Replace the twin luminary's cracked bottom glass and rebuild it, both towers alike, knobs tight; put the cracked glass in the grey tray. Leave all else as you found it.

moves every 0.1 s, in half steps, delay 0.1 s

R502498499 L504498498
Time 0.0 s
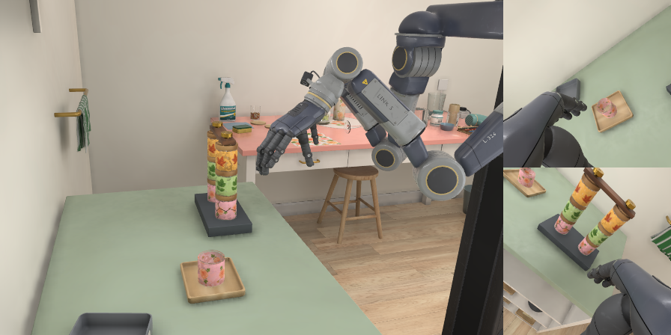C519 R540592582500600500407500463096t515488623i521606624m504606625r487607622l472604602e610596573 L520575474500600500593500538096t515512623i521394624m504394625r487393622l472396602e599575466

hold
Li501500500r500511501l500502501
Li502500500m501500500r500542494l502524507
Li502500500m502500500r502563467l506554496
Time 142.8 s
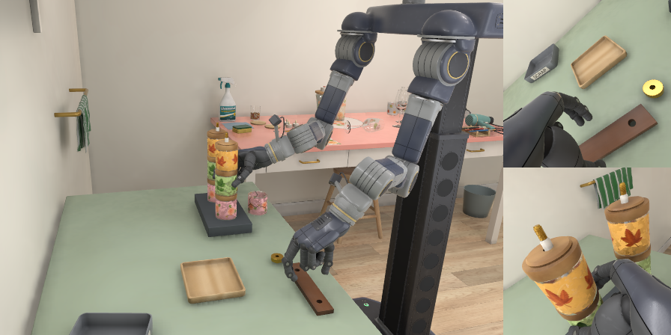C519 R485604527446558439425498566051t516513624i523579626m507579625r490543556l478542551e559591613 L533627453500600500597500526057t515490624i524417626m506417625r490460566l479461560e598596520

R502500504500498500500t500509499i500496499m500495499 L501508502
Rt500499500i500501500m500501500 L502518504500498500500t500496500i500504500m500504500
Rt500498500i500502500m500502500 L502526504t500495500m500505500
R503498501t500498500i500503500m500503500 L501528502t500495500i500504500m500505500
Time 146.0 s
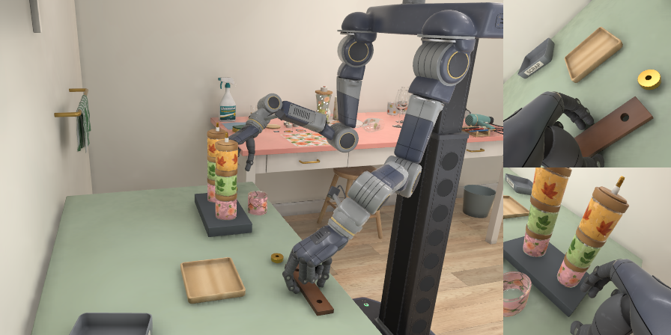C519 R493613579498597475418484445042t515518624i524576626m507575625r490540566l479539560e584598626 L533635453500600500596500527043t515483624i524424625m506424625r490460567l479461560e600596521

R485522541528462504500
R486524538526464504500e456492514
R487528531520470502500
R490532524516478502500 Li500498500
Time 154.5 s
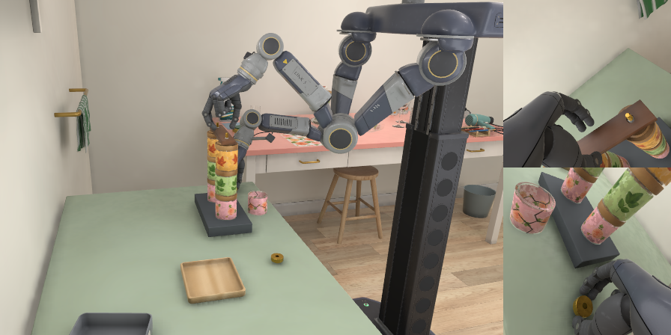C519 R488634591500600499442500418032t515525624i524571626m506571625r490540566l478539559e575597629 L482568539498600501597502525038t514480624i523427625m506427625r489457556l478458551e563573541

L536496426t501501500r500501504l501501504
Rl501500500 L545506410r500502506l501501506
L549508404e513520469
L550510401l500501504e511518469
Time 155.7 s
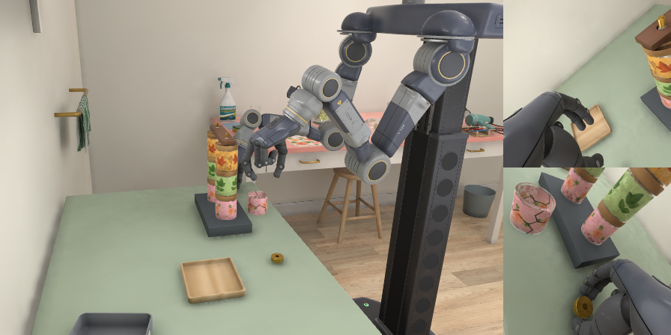C519 R488634590500600499442500418033t515523624i524571625m506571625r490540566l479539560e575597629 L510587487499600501597501524041t515481624i524425625m506425625r490459566l478461560e578588523

L528602479
L527604482500498500500
L526600485
L521584487
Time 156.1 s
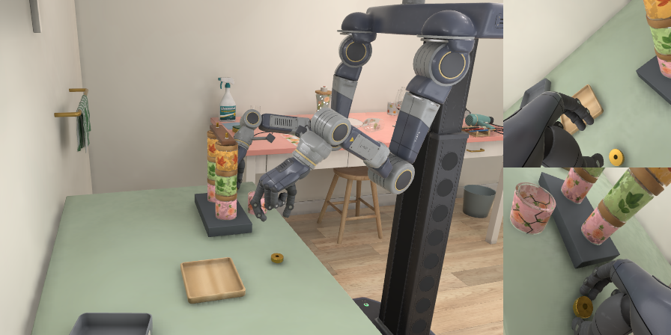C519 R488634590500600499442500418033t515523624i524571625m506571625r490540566l479539560e575597629 L516610482500600501597500525041t515481624i524425625m506425625r490459566l478461560e595595525

L514568492
L507550497
L504532498
L503514501
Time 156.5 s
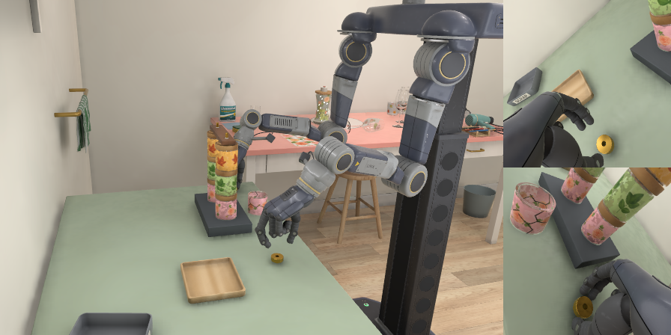C519 R488634590500600500442500418033t515523624i524571625m506571625r490540566l479539560e575597629 L519624480500600501597500525041t515481624i524425625m506425625r490459566l478461560e605597525

hold
L501498502
L500498500499500498500
hold
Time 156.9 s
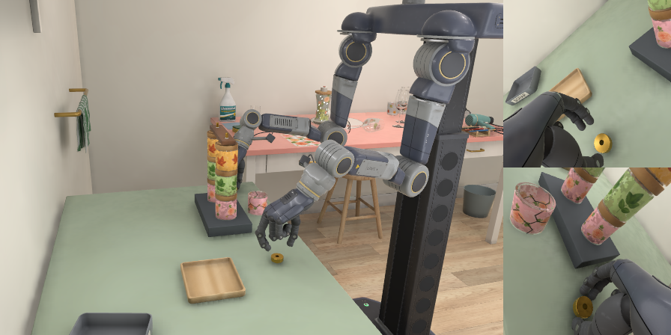C519 R488634590500600500442500418033t515523624i524571625m506571625r490540566l479539560e575597629 L519625480500600500597500525041t515481624i524425625m506425625r490459566l478461560e606597526

hold
hold
L503498501
hold
L502498504
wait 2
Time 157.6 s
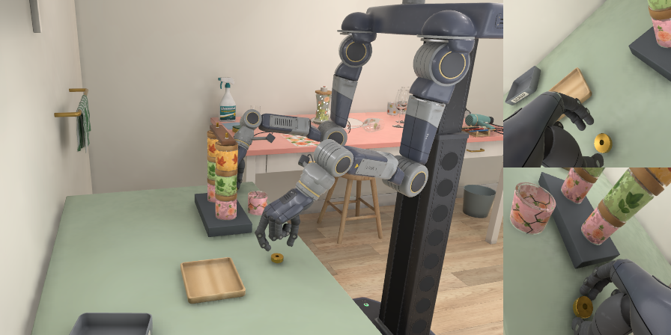C519 R488634590500600500442500418033t515523624i524571625m506571625r490540566l479539560e575597629 L518625481500600500597500525041t515481624i524425625m506425625r490459566l478461560e605597525

hold
Rt500505500i500493500m500493500
Ri500491500m500491500
Ri500496500m500496500
Rt499500500i500498500m500501500
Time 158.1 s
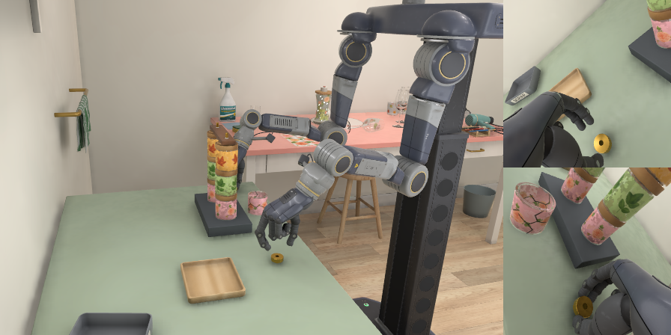C519 R488634590500600499442500418024t515526624i524565625m506565625r490540566l479539560e575597629 L518625481500600500597500525041t515481624i524425625m506425625r490459566l478461560e605597526

Rt500506499m500499500r500500499l500500499
Rt501511497i499496499m500495498r500500497l500500498
Rt502512497i499495498l501500497
Rm500495498r500500497
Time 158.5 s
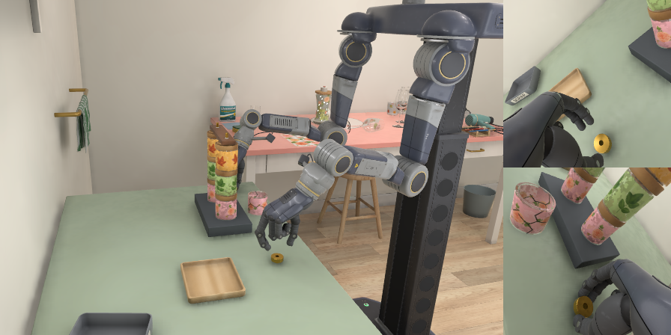C519 R488634590500600500442500418023t515528624i524565625m506566625r490540564l479539558e575597629 L518625481500600500597500525041t515481624i524425625m506425625r490459566l478461560e605597526

R502492499t501511497i499494498m500494498r500500497l501501497
R502480499r500500497
R502460499500498500500t500512497r500500497l500500498
R500438496500492500500r500500497l500500498
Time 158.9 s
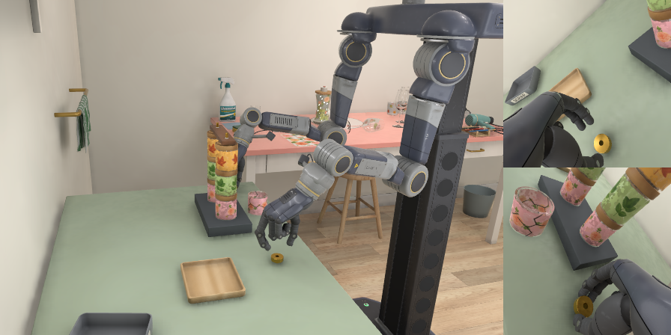C519 R488632590500600500443500418022t516528624i524565625m506565625r490540561l479540555e574597629 L518625481500600500597500525041t515481624i524425625m506425625r490459566l478461560e605597526

R499418492500484500500
R496402486500474500500t501513497i499493499m500493498r500501498l500501498
R497392482500468500500
R497390482500466500500r500501498
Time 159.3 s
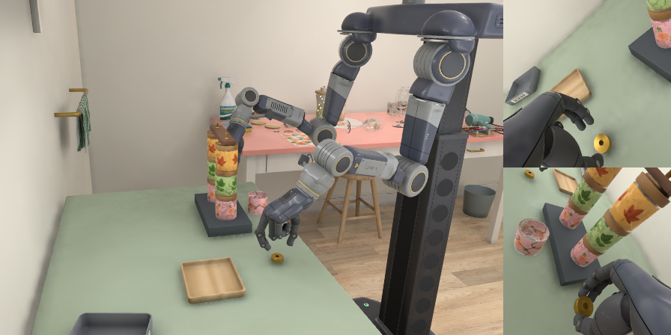C519 R488616588500600500453500412022t515528624i524564625m507566625r490540558l479540553e566595630 L518625481500600500597500525041t515481624i524425625m506425625r490459566l478461560e605597526

R497390482500464500500r500501499l500501499
R496390480500464500500
R494394474499464498500
R490398465499464498500r499501499
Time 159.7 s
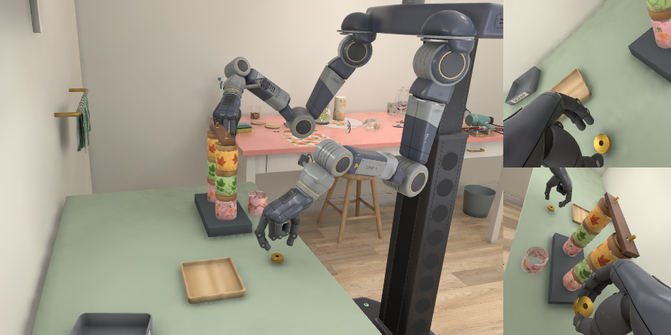C519 R486589583499600500481500402022t515528624i524564626m507565625r490541557l478541551e547586631 L518625481500600500597500525041t515481624i524425625m506425625r490459566l478461560e605597526

R485404450500464500500e416420490
R483414433500462500500e419408497
R480426426500464500500e427404485
R478436420500466500500e442408459
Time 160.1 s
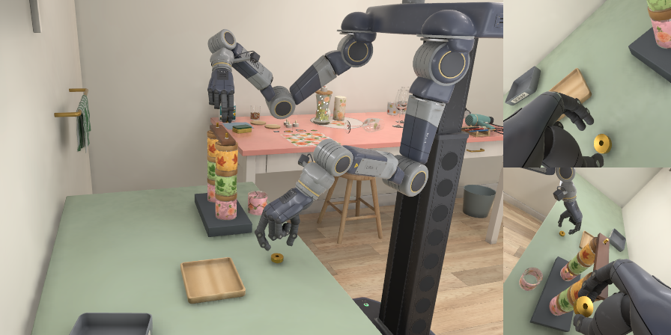C519 R483569571500600500510500400022t515528624i524564626m507565625r490542556l478542551e528568629 L518625481500600500597500525041t515481624i524425625m506425625r490459566l478461560e605597526

R480448426498472501500
R483462440498478501500
R490482461498486501500
R497504482498492501500
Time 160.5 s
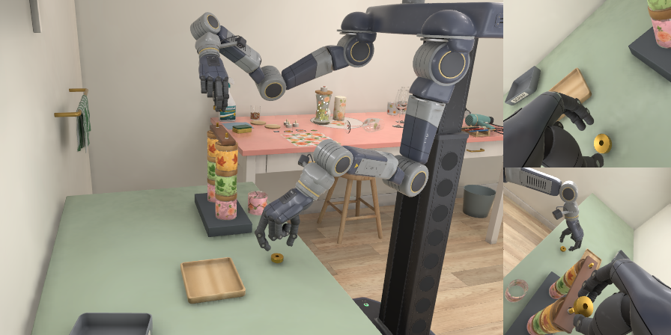C519 R478559556500600500530500404022t515528624i524564626m507565625r490542556l478542551e518551619 L518625481500600500597500525041t515481624i524425625m506425625r490459566l478461560e605597526

R500512496
hold
R503500501
hold
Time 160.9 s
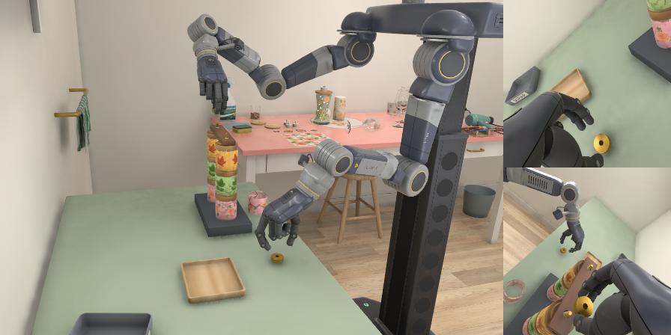C519 R477561555500600500532499405022t515528624i524564626m507565625r490542556l478542551e517550617 L518625481500600500597500525041t515481624i524425625m506425625r490459566l478461560e605597526

hold
R502508506t502513497r500501500
R504516509
R504524509
R502526506
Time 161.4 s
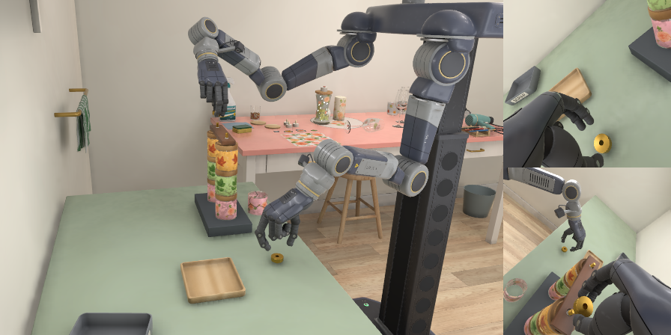C519 R478563556500600499532499405022t516528624i524564626m507565625r490543556l478542551e518551618 L518625481500600500597500525041t515481624i524425625m506425625r490459566l478461560e605597526

R503524501
R502518499
R503514501
R503512501
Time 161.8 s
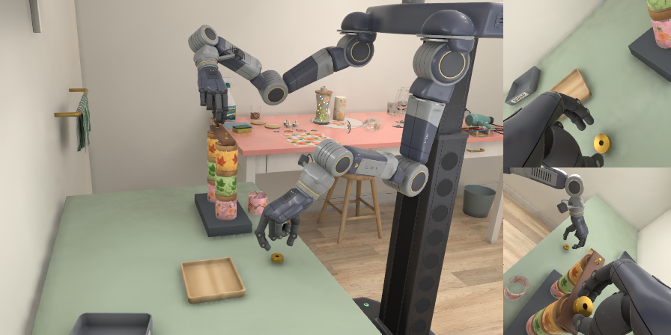C519 R478568556500600499532499405022t516528624i524564626m507565625r490543556l478542551e519554618 L518625481500600500597500525041t515481624i524425625m506425625r490459566l478461560e605597526

R503506501
R503502501
hold
R503500501
R503500501500508500500
R503500501502546499500
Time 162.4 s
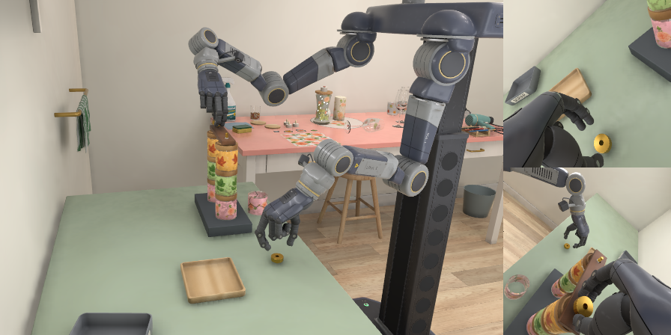C519 R478570556500600499532499405022t516528624i524564626m507565625r490543556l478542551e520555619 L518625481500600500597500525041t515481624i524425625m506425625r490459566l478461560e605597526

R503500501502586499500
R503500501501604502500
R503502503501608502500
R503500501500608500500
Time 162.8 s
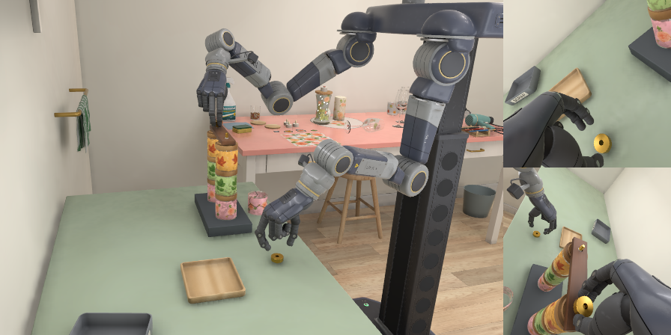C519 R478570556500600500478500402022t515528624i524564626m507565625r490543556l478542551e525565622 L519625481500600500597500525041t515481624i524425625m506425625r490459566l478461560e605597526

R501500502500608500500
R503500501500608500500
R503500501500608500500e501496461
R501500502500608500500
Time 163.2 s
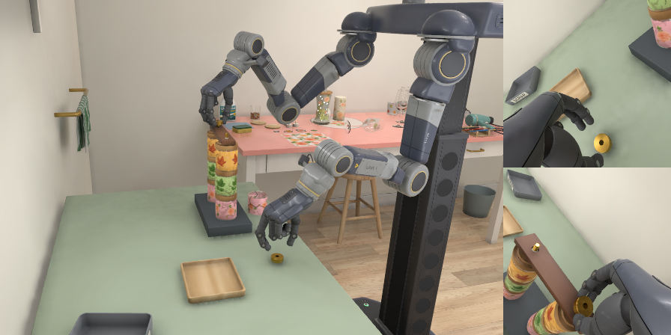C519 R478570556500600500414500449022t515529624i524564626m507566625r490543556l478542551e530571618 L519625481500600500597500525041t515481624i524425625m506425625r490459566l478461560e605597526

R502500504500604500500
R503500503501576502500
R503500503503544501500
R502500504502528499500
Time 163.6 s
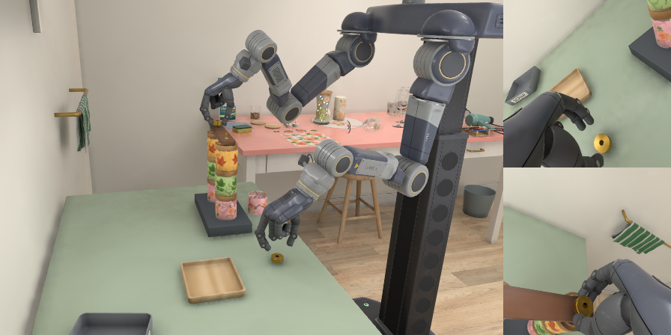C519 R478570556499600500402499518022t516528624i524564626m507566625r490543556l478542551e529567607 L518625480500600500597500525041t515481624i524425625m506425625r490459566l478461560e605597526

R502498504500526500500
R501494502498526501500e528508447
R501498502500526500500e551518425
R503500503500526500500e545508436
